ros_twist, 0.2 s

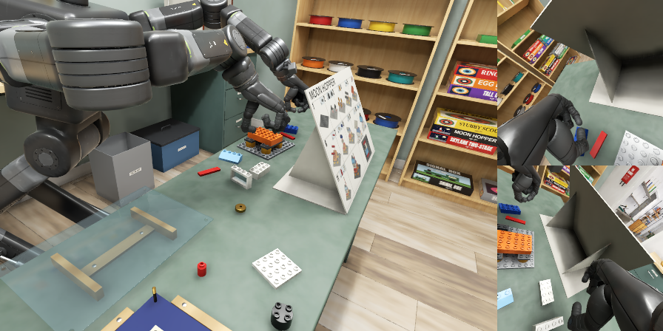R 532 -101 897, 1 -1 -100, 98 20 0, 24, tips 17 19 106, 16 74 108, 6 43 74, -10 40 66, -22 39 59. L 657 218 854, 0 0 -100, -94 -34 0, 0, tips 17 -34 106, 19 -54 108, 6 -44 74, -10 -40 66, -22 -39 59. Base. Camera 492 -760 1173, 1 87 -49, 100 3 8

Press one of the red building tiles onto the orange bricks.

right_twist: {linear: {x: 0.000, y: 0.000, z: 0.000}, angular: {x: 0.00, y: 0.00, z: 0.00}}
right_gripper: {position: 0.024}
right_thumb: {thumb_x: 0.000, thumb_y: 0.000, thumb_z: 0.000}
right_index: {index_x: 0.000, index_y: 0.000, index_z: 0.000}
right_middle: {middle_x: 0.000, middle_y: 0.000, middle_z: 0.000}
right_ring: {ring_x: 0.000, ring_y: 0.000, ring_z: 0.000}
right_little: {little_x: 0.000, little_y: 0.000, little_z: 0.000}
left_twist: {linear: {x: -0.030, y: 0.010, z: 0.000}, angular: {x: 0.01, y: 0.00, z: -1.16}}
left_gripper: {position: 0.000}
left_thumb: {thumb_x: 0.000, thumb_y: -0.006, thumb_z: 0.004}
left_index: {index_x: 0.000, index_y: 0.000, index_z: 0.000}
left_middle: {middle_x: 0.000, middle_y: 0.000, middle_z: 0.000}
left_ring: {ring_x: 0.000, ring_y: 0.000, ring_z: 0.000}
left_little: {little_x: 0.000, little_y: 0.000, little_z: 0.000}
cmd_vel: {linear: {x: 0.000, y: 0.000}, angular: {z: 0.00}}
